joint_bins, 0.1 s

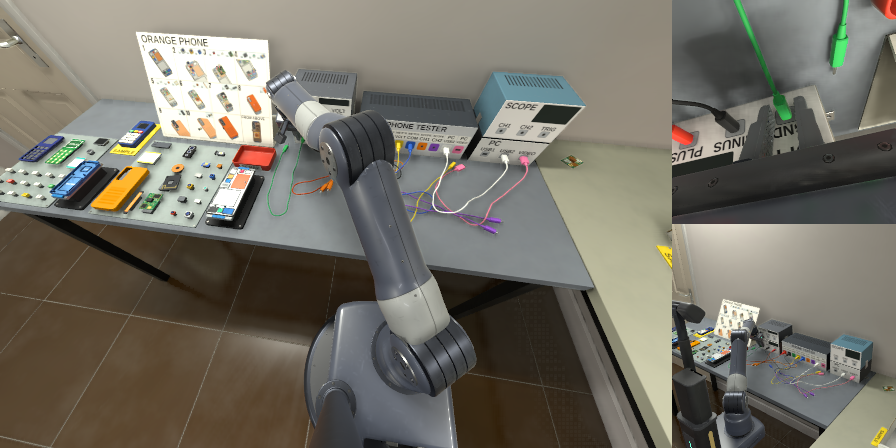R joints -36 56 39 -17 65 41, 658 364 864, 44 -1 -90, 1 100 0, 23. Torso joints 343. Base. Camera 10 164 1355, 53 7 -84, 13 -99 0

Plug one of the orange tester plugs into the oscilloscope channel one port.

127 125 130 128 129 127 54 128 128 128 128
